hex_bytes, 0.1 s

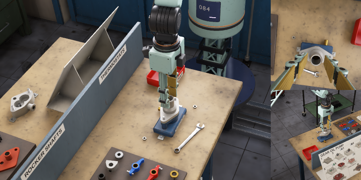R 22 1157 1184, -1 100 0, 45 1 90, 55. Camera 1296, -6 68 73, 100 9 0

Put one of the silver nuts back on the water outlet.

7EA8287667F87F87E3C68
